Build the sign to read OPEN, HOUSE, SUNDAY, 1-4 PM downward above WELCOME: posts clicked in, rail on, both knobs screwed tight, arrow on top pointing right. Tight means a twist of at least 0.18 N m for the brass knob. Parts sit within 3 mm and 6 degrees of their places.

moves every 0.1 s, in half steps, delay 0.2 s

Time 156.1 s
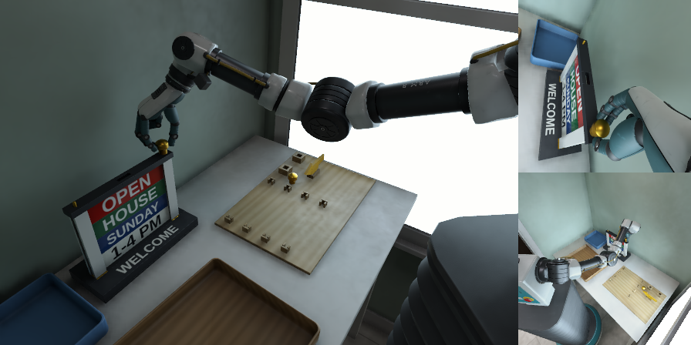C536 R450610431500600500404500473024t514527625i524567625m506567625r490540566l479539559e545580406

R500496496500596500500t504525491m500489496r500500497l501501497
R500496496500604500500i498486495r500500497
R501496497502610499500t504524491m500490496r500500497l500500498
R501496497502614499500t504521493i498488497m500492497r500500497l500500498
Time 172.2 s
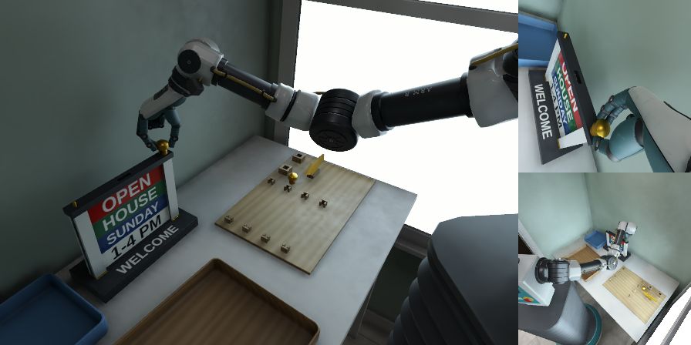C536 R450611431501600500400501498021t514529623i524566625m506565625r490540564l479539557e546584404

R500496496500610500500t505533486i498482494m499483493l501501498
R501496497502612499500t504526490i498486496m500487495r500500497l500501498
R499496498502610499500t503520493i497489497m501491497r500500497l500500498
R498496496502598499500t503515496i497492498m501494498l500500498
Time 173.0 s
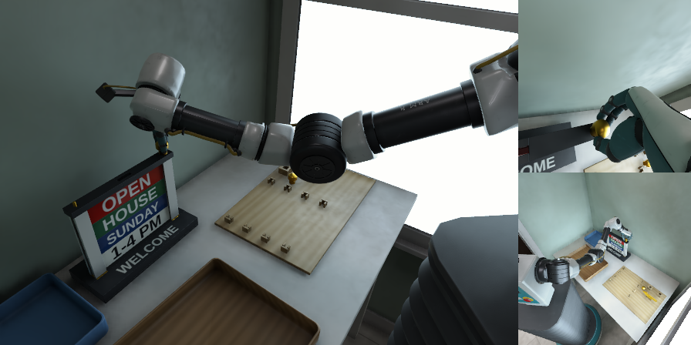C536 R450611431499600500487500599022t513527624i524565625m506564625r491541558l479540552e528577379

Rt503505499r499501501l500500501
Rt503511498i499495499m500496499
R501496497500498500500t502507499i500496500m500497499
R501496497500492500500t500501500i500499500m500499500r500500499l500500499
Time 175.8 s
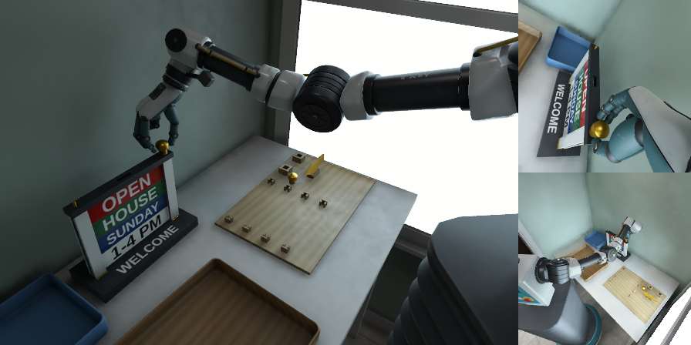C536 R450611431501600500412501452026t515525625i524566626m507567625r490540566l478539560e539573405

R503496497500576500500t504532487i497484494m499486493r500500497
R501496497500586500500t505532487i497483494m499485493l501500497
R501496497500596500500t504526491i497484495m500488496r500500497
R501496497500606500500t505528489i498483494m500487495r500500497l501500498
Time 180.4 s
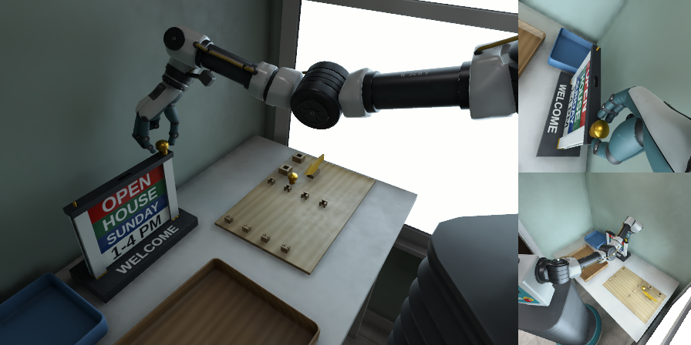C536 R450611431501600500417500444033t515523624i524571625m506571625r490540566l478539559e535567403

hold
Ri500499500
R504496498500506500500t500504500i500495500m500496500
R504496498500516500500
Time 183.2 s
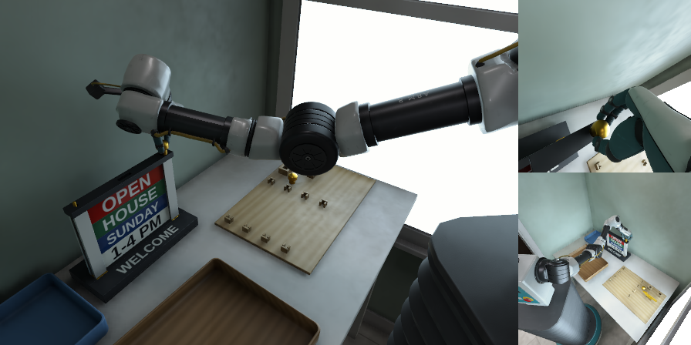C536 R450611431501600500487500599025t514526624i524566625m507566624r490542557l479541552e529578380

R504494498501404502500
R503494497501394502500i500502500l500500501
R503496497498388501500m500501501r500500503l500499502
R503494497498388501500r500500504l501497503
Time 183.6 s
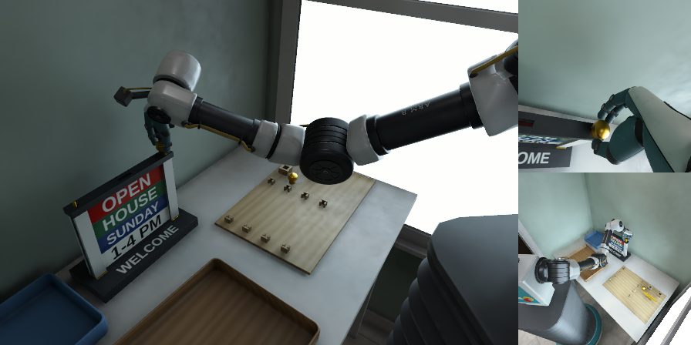C536 R450611431500600500436500576032t514523624i524570626m506570624r490542558l479541552e538587387

R501494497498396501500r500500504l501498504
R501494497498404501500m500501500r500500502l500499502
R501494497498416501500t501500500r500500502l500500502
R501494497499430503500r500500502l500500502
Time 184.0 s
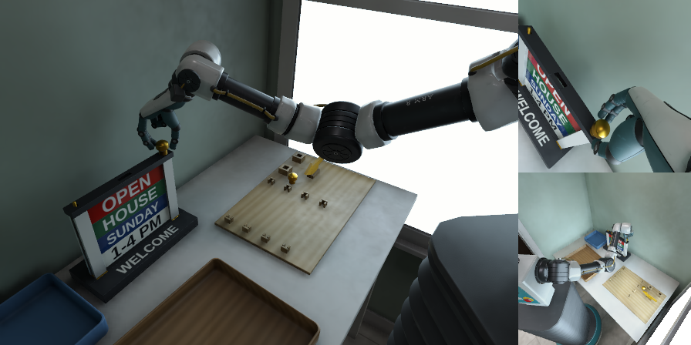C536 R450611431501600501400501507033t514523624i524571626m506571625r490542562l479539556e546586402

R504494498498440501500
R504496500498442501500l500500502
R503494497498454501500r500499501
R504494494500478500500
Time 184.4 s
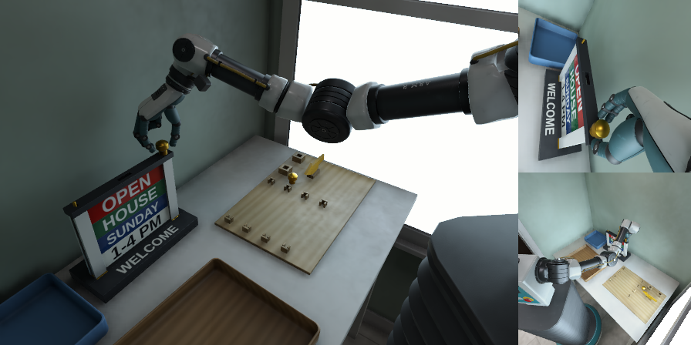C536 R450611431500600500412500452033t515523624i524571626m506571625r490542564l478539558e538572405

Rr500499501
Rr500499501
R506496498
R504496498501504502500t500504500i500495500m500495500
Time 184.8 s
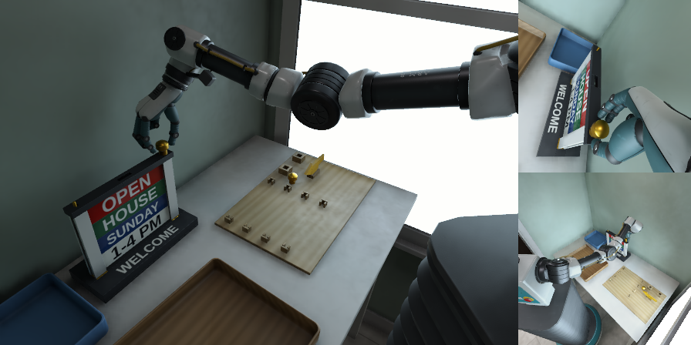C536 R450611431500600500417500444033t515523624i524571626m506571625r490541565l478539559e535568404

R503496497500508500500
R506498498500524500500t500504500i500494500m500495500
R503496497500548500500t500504500i500497500m500497500
R505496496500562500500t501516496i499492498m500493497r500500499l501500499
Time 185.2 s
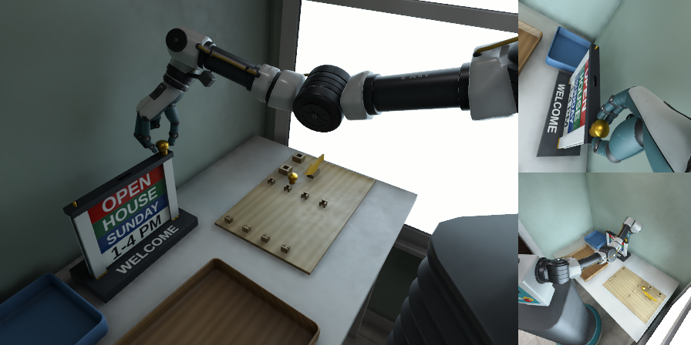C536 R450611431500600500414500448027t515525624i524567626m506567625r490540566l478539559e536569404

R505496496500570500500t504533487i497483494m499485493r500500497l501501498
R503496497500580500500t505533486i497483493m499485493l501501497
R501496497500590500500t504523492i498487496m499490496r500500497
R500496496502600499500t504522492r500500497l501500498
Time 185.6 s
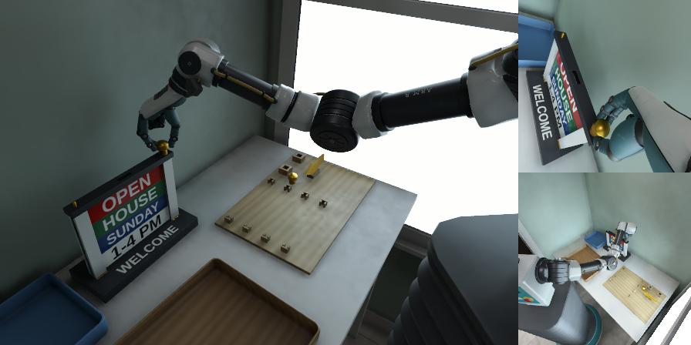C536 R450611431501600500400501501021t514529624i523565625m506564624r490540563l479540557e546584404

R501496497502608499500t504521492i499488496m500491496l500500498
R501496497502612499500t504518494i498490497m500493497r500500497l500500498
R501496497502612499500t503513496i498492497m501495498l500500498
R501496497502602499500t503512497i498493498m500496499r500501497l500501498
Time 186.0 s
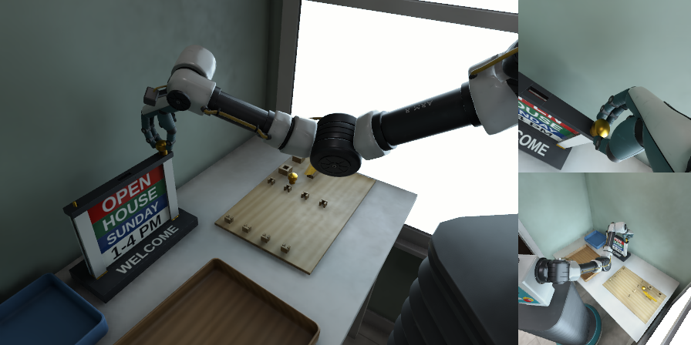C536 R450611431500600499429500571021t514528624i524565625m506564624r490540560l479540555e541588391

R501496497502590499500l500501498
R501496497500578500500t504517495i499491497m500494498r500501498l500501498
R501494497500546500500t504522493i499489497m500492497r500501498
R501494497501518497500t505525491i498487496m500491496l500501499
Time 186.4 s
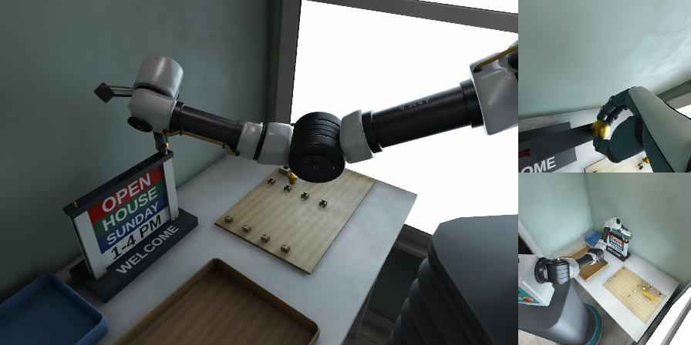C536 R450611431500600500483500599022t514528624i523565625m506564624r490541558l478541552e531581381

Rt505526491m500490496r499501499
R504494498500500500500t506527490i498485495m500488495r499501499
Rt506526491m500489496
Rt506524492i498486496
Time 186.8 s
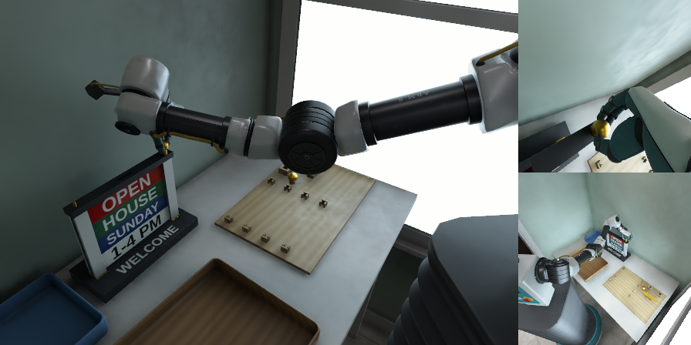C536 R450611431500600501498499600021t513528623i523565625m506564624r490542556l478542551e526575378

Rt504518495i498490497m500493497
R501496497499494498500t501506499i499497499m500498499
R501496497499482498500t500499500i500501500m500501500
R502496499498456501500t500497500i500503500m500503500
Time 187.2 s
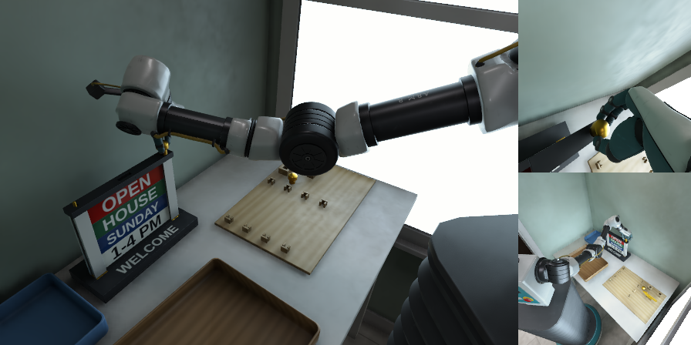C536 R450611431500600501496499600022t514527624i524565625m506564625r490543556l478542551e527576379

R502496499498430501500t500496500i500505500m500505500
R504498498500412500500i500504500
R504496498500398500500
R504496498498390501500i500501500r500499502l500499501
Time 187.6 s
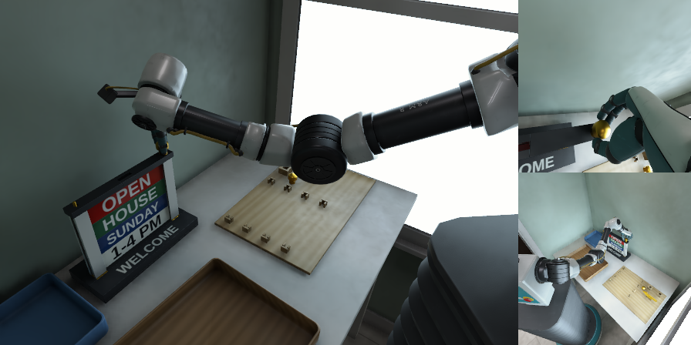C536 R450611431500600500452500588030t514524624i524569625m506569625r490543556l478542551e536586385

R503496497498386501500i500501500m500501500r500498506l501498505
R503494497498390501500t501499500m500502500r500500505l500499504
R501494497498400501500r500499503l501499506
R501494497498410501500r500500502
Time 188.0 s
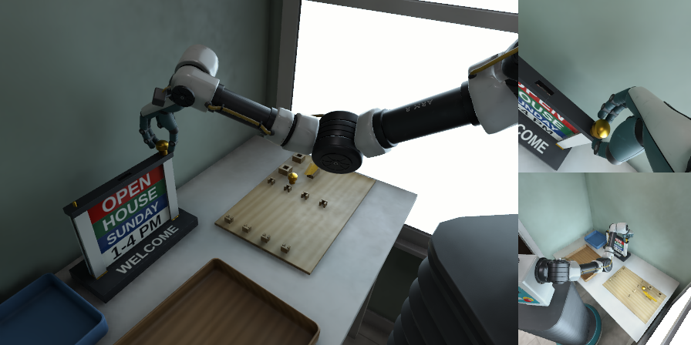C536 R450611431500600500403500525033t514523624i524571625m506570625r490541560l478540555e546587401

R501494497498420501500r500500502l501499503
R504496498498432501500r500500502
R504496498498440501500r500500502l500500501
R504494498500448500500r500500502l500500501
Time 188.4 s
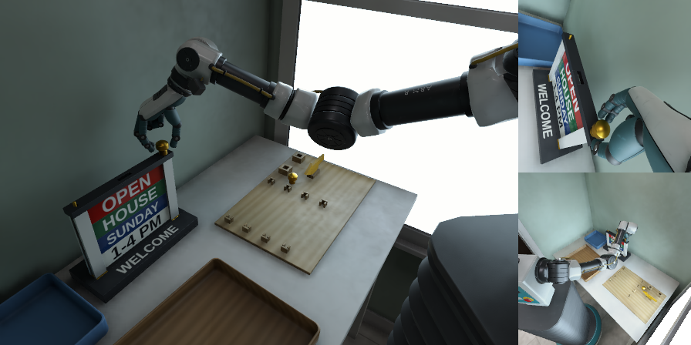C536 R450611431500600500406500466034t515522624i524571625m506571625r490541563l479539558e542577405

R503494497500468500500r500500502
hold
hold
Rr500499501
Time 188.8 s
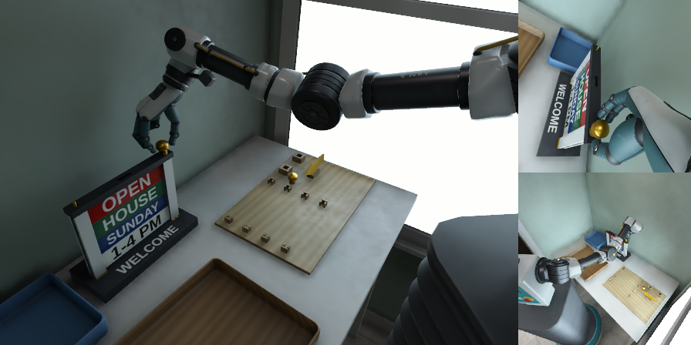C536 R450611431501600500417500444034t515522624i524571625m506571625r490541565l478539559e535567404

R506494498501502502500t500504500i500495500m500496500
R505496496501506502500
R505498496500516500500i500495500
R504496498500538500500t500503500m500496500
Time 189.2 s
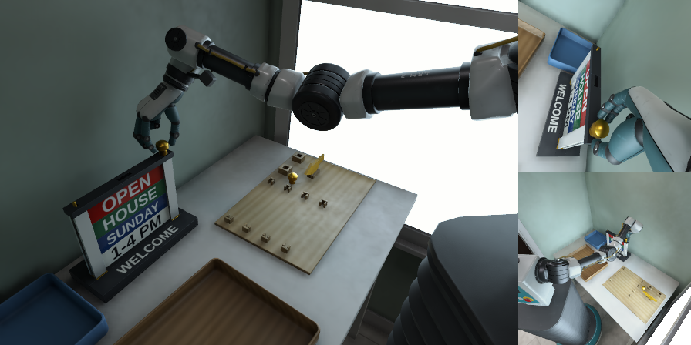C536 R450611431500600500416500446028t515525624i524567625m506568625r490540566l478539559e536569404

R504496498500558500500t501508498i499495499m500497499
R505496496500568500500t503524492i498487496m500490496r500500497l501500498
R503496497500576500500t504528490i498485495m499489495
R503496497500586500500t504529489i497483494m499487495r500500497l501500497
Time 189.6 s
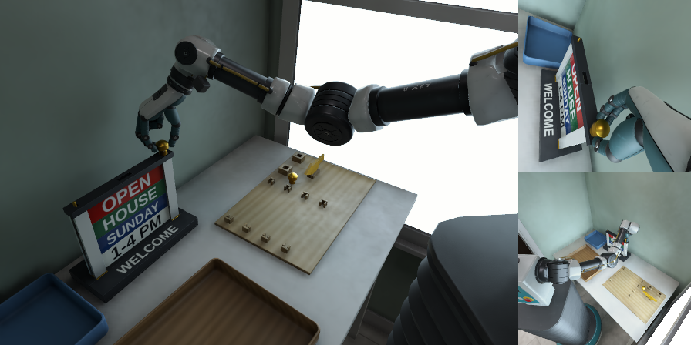C536 R450611431500600500403500474023t514527624i524566625m506566624r490540566l478539559e542577406

R501496497500596500500t505531487i497482493m499486494r500500497
R501496497500604500500t505533486i497481493m500485494r500500497l501500498
R501496497502610499500m500486494r500500497l500500498
R501496497502612499500t505528489i497484494m500489495r500500497l500500498
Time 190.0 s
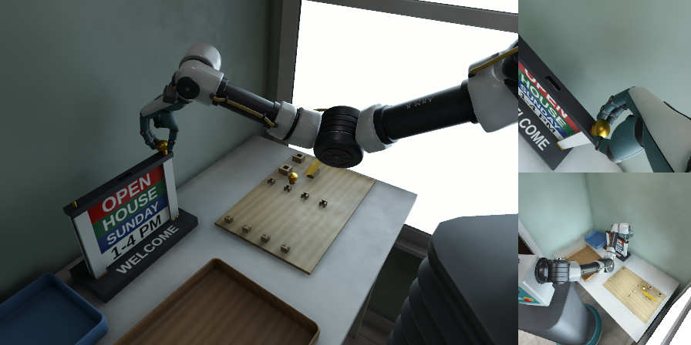C536 R450611431500600499412500548020t514529623i524565625m506564624r490540562l479539556e545589397

R501496497502608499500t504523492i497488496m500492497l500500498
R501496497502596499500t504517495i498491497m500495498r500501497l500501498
R502496499501584497500t503514496i499492498m500496499l500501498
R502496499499560498500t503512497i499493498m500497499
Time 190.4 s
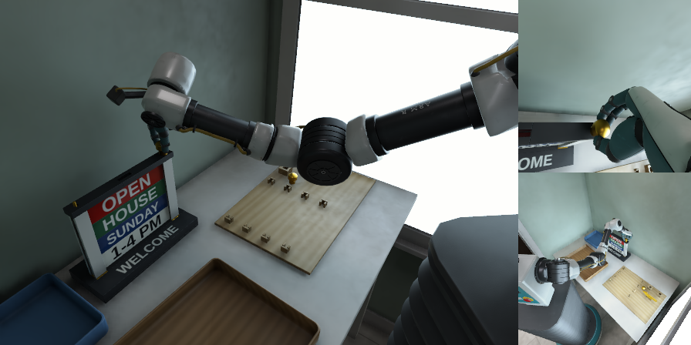C536 R450611430499600500463500593021t514529623i524565625m506564624r490540559l479539554e536586385

R504496498500528500500t503511497r500501499l500501498
R504496498t504512497
Rt504517495i498490497m500494497r500502499l500501499
Rt505523492i498488496m500491496
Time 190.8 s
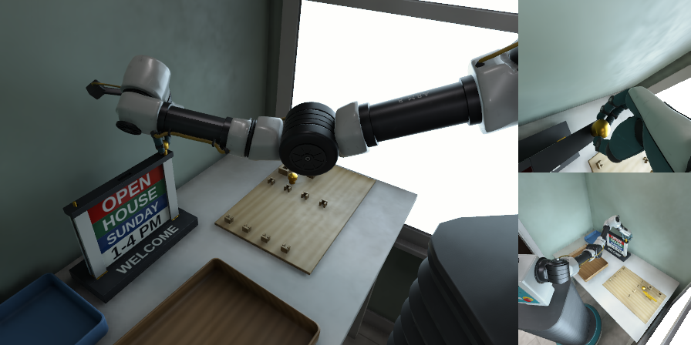C536 R450611431499600500498500600022t514528624i524565625m506565624r490541557l478541551e527576379

R501496497499496498500t502511497i499494498m500496498r500501500
R501496497499490498500t500499500i500501500m500501500r500499501
R502496499500468500500t500497500i500503500m500503500
R502496499500438500500t500496500i500504500m500505500r500499500
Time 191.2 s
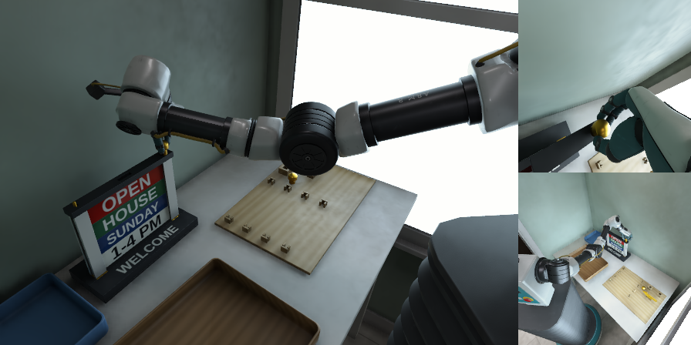C536 R450611430500600500496500600022t514528624i524565625m506565624r490542556l478542551e527576379

R504496498500418500500
R506496498498402501500
R504496498498394501500i500501500m500501501r500500502l500499501
R504496498500388500500i500501500m500501501r500498503l501498503
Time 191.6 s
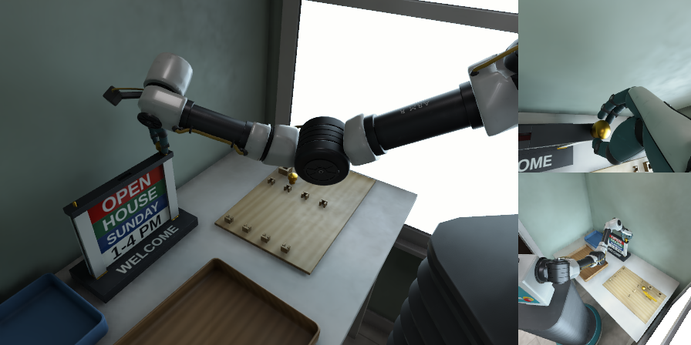C536 R450611431500600500442500581031t514524624i524570625m506570624r490541557l478542551e538587388

R503496497498390501500t501499501i500501500r500499506l501498506
R501494497498398501500r500500504l501499504
R501494497498406501500i500501500m500501500r500500503
R501494497498416501500r500500502l500500502
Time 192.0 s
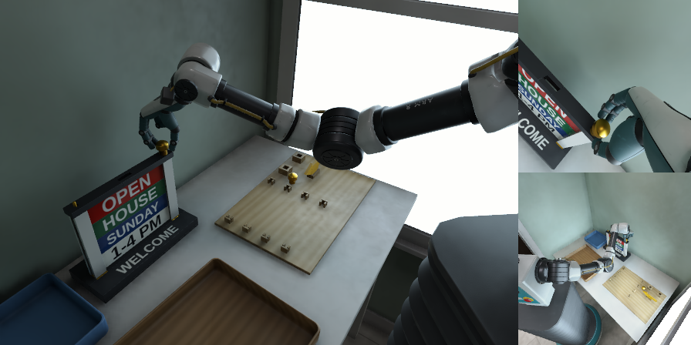C536 R450611431501600501401501515033t515523624i524571625m506570625r490540562l479539556e546586402

R504494498498428501500
R504496498498438501500r500500502
R504496498498442501500r500500502l500500502
R503494497498458501500
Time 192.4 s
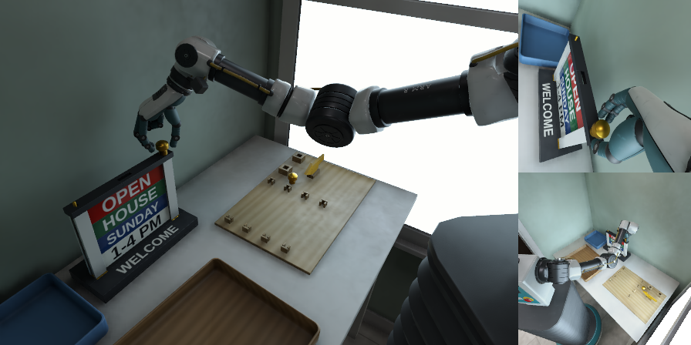C536 R450611431501600501408501461034t515523625i524571625m506571625r491540564l479539558e541575405

R504494494
hold
hold
R506496498500506500500t500503500i500498500m500498500
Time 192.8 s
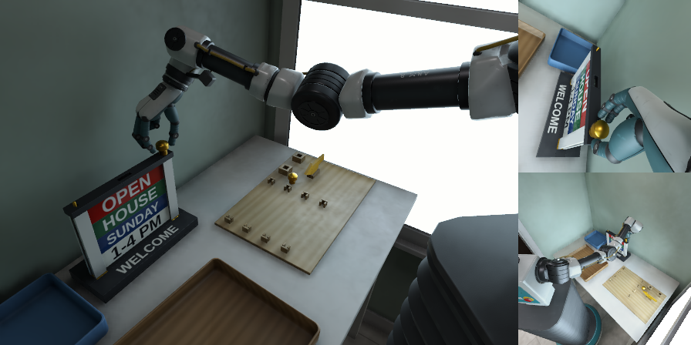C536 R450611430500600500417500444034t515523625i524571625m506571625r491540566l478539559e536568404

R504496498500516500500t500506500i500496500m500496500
R504496498502536499500i500496500
R504496498502558499500i500496500m500496500
R505496496501568502500t500506499i500499500m500499500
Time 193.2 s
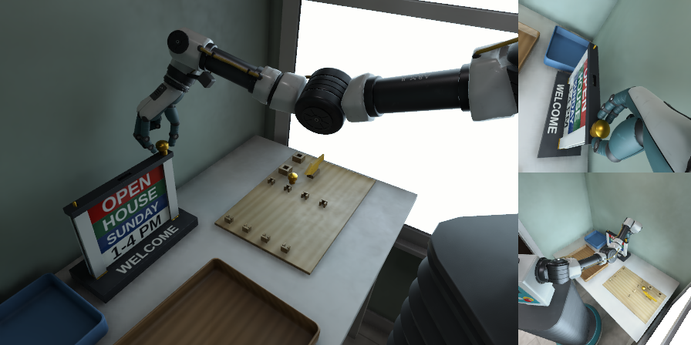C536 R450611431501600500410501456027t515526625i524568625m506568625r491540566l478539559e539573405

R503496497501578502500t503522493i499491498m500492497r499501498l500500498
R502498495500588500500t505535484i498484494m500485493r500500497l501500497
R500498496500596500500t505534485i497482494m500485493
R498496496500604500500t505532486i497482494m499485494r500500497l501501497
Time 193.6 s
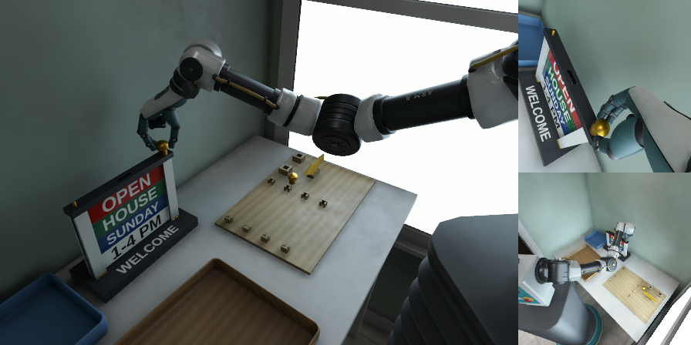C536 R451611431500600500400500503021t514530624i524567625m506566624r490540565l478539558e546583405

R498496496500610500500t506530488i497483495m499486495r500500497
R499498498502612499500t506527490i498485496m499488496l500500498
R499496498502606499500t505523492i498489497m500491497r500500497l500500498
R499498498502596499500t504517495i498492498m501494498l500500498
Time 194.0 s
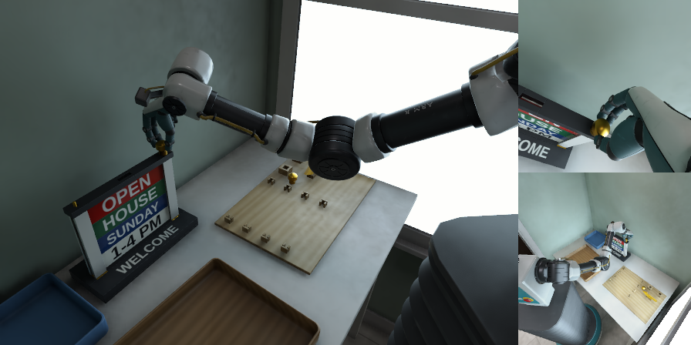C536 R451611431500600499438500579020t514530624i524566625m505564624r490540561l479540555e539588389

R500498500501586497500t504512497i499494499m501497499r500501497l500501498
R502496499501562497500t504510498i499496499m501498500l500501498
Rt505508498i499497499m500499500
R502496499500506500500t505506499i499498499m500500499r499502500
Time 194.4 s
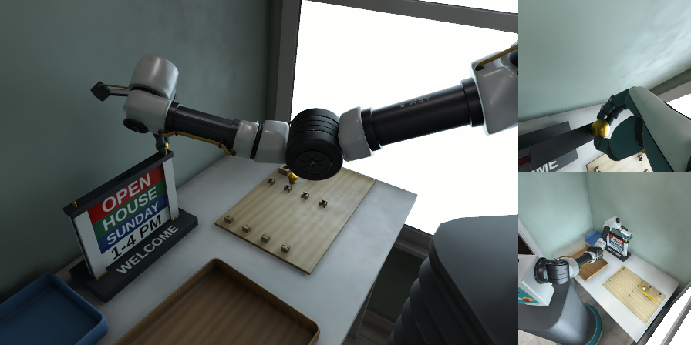C536 R450611430500600500495500600022t513528624i524566625m506565625r491541557l479541552e527576379

Rt505505499i500499500l500500501
Rt504507499i500498500m500499500r500501501
R501498497499496498500t502504499i500499499m500499500r500499501
R501498497499490498500t499500500i499500500m500500501r501499499l500500499
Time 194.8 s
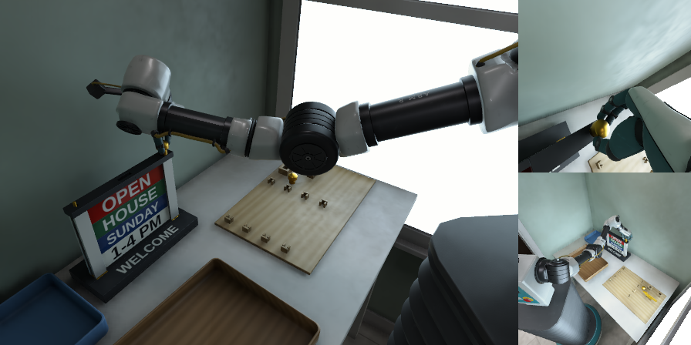C536 R450611431499600500497500600024t514527625i524566625m506566624r490542557l478541552e527576379

R502498499500468500500t499498500i500502500m500502500r500499499
R502498499500438500500t500496500i500504500m500505500
R504498498499418498500t500496500
R504496498499404498500
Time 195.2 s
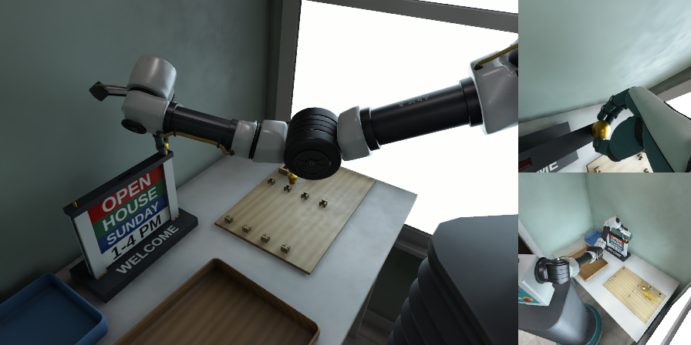C536 R450611431500600500481500598027t513525625i523567625m506567625r490541557l478541551e529579380

R504494498498392501500t500498500r500500502l500500501
R503494497498388501500t501499499r500498503l500500503
R503494497498388501500r500499506l500499503
R503494497498396501500t502500500i500501500m500501500r500500504l501498505
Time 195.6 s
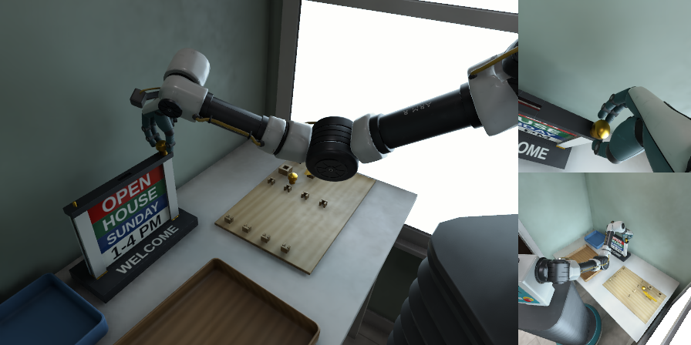C536 R450611431501600500414501551033t513522624i524570625m506571625r490540559l478541552e544589396

R501494497499406503500r500500503l501499504
R501494497498416501500r500500502l500500503
R501494497498430501500r500500502l500500502
R502496499498440501500r500500502
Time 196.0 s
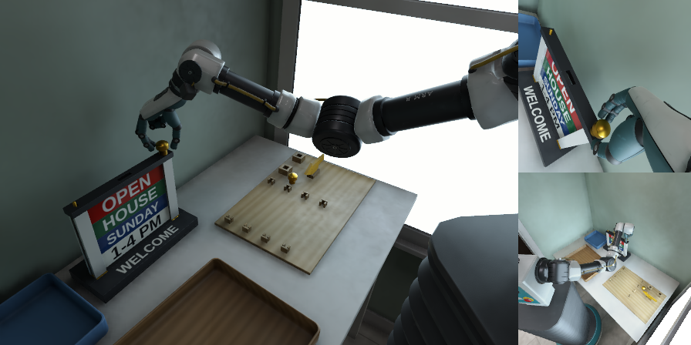C536 R450611431501600501401501483034t515522624i524571625m506571625r490540563l478539557e544581405

R504496498498444501500
R505494496498458501500r500500501l501500501
R505494496500480500500
hold
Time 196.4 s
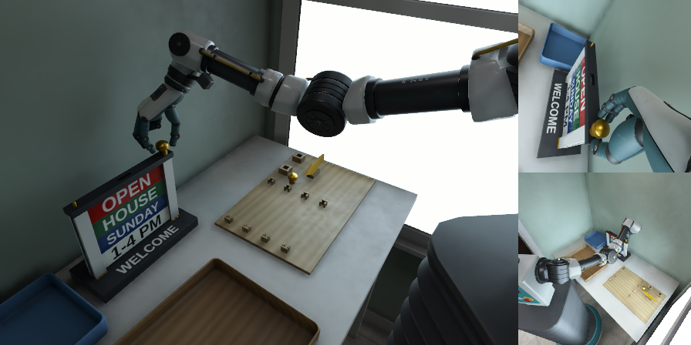C536 R450611431500600500414500448034t515522624i524571625m506571625r490540565l478539559e538572405

hold
Rt500501500
R505496496500506500500t500505500i500496500m500496500
R503496497500514500500
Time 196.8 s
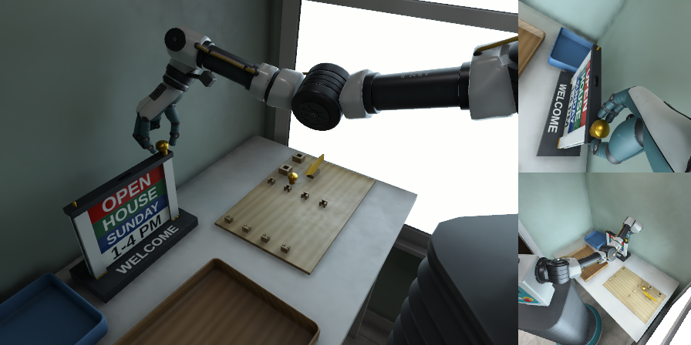C536 R450611431500600500417500444034t515522624i524571625m506571625r490540566l479539559e535568404

R504496498500536500500t500505500i500496500m500496500
R504496498501556502500t500501500i500499500m500499500
R505496496501566502500t501512497i499496499m500496499r500501499l500500499
R504496494500576500500t503529489i498487496m500488495r500501498l500500498
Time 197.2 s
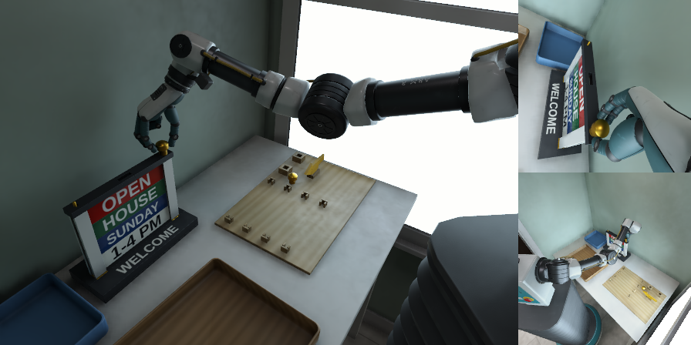C536 R450611431500600500406500467026t515526625i524567625m506567625r490540566l479539559e542577406

R502496495500586500500t506542479i497479492m499481491r500500497l500500497
R500496496500594500500t507541479i497478492m499481491r500500497
R498496496500604500500i497477492m499480491r500500497l501500498
R499496498502612499500t507537482i498479493m500482492r500500497l501501498
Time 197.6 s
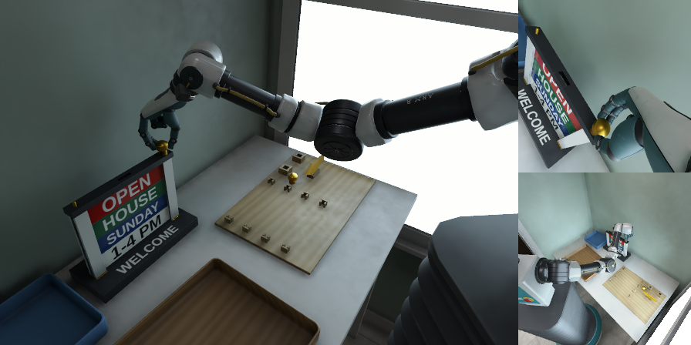C536 R451611431500600500404500527020t513531623i523566625m506565624r490540563l479539557e546587401

R499496498502614499500t508533485i498483494m500485494l501501498
R500496500502608499500t509527490i498487496m500488496r500500497l500500498
R502496499501598497500t511520494i498492498m499491497l500500498
R504496500501586497500t513513497i499495499m499494498r499501497l500500498
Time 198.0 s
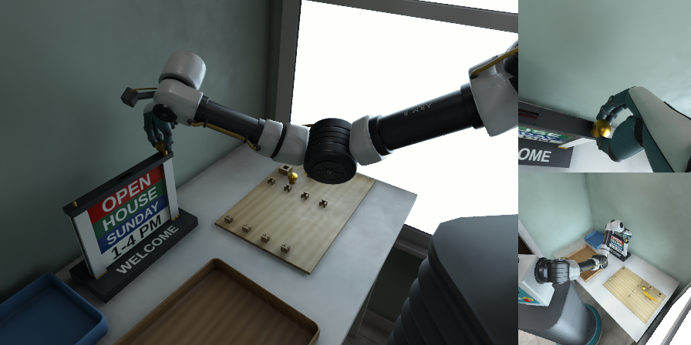C536 R450611430499600500453500588019t508530623i524564624m507566625r491540560l479540554e536586385

R504496498501564497500t514509498i499498499m499496498l500501498
R501496497500532500500t512506499i499498499m499499499
Rt511504500i499499500m500502501r500502499l500501499
R498496496t511508499i499496499m500501501
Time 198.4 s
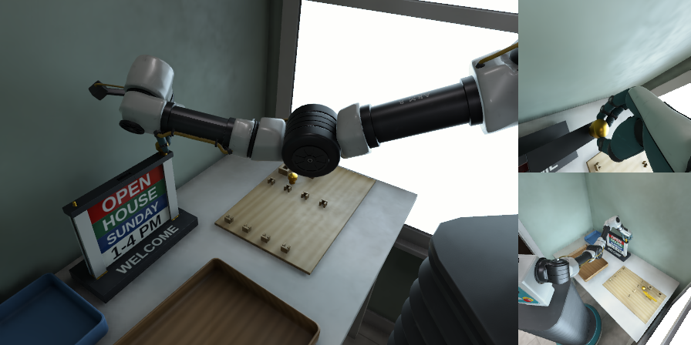C536 R451611431500600500496500600019t508530623i524565625m506563623r490541557l479541552e528577379

Rt510516496i499493498m500497499r500501500
Rt507524492i498489496m500492497
R497496499500496500500t503512497i499495499m500496499
R494494502500490500500t499499500i500501500m500501500
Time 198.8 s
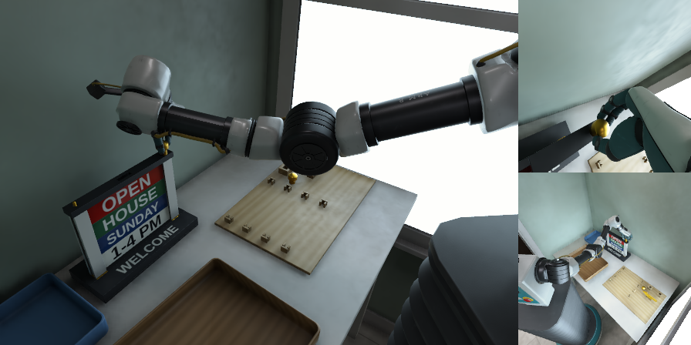C536 R450611430500600500498500600021t515528624i523566625m506564624r490542557l478541551e527576379

R494494502500472500500t500497500i501503500m500503500
R494496502500448500500t500496500i500505500m500505500
R500496500499428498500m500504500
R504496498498414501500t501499500
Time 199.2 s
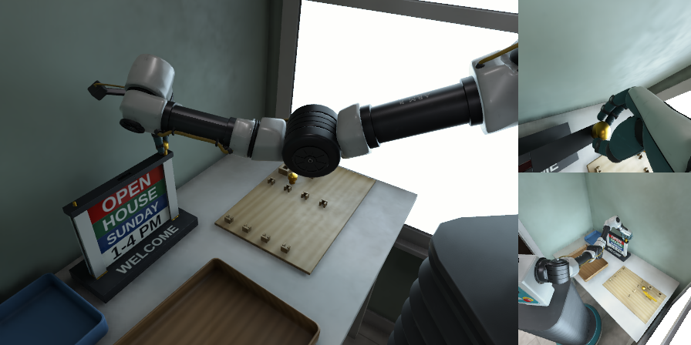C536 R449611431500600500477500597029t514523624i524568625m506567624r490542557l478541551e530580381

R506496498498406501500
R506494498500404500500
R504494498500402500500
R501496497498402501500t499501499
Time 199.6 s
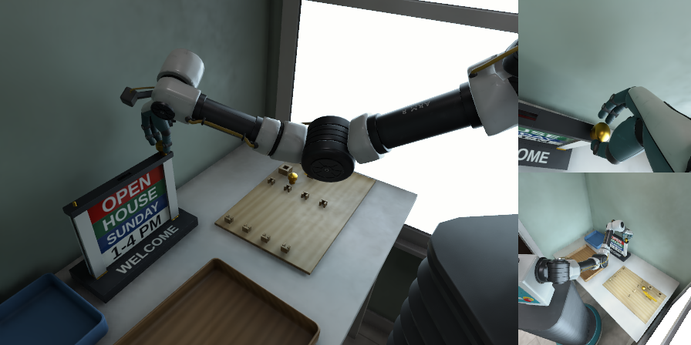C536 R449611431501600500428500569033t515522625i523571625m506569624r490542557l478541551e539587389

R501496497498408501500
R502496495499428503500
R501498493499454503500
R503498492498478501500
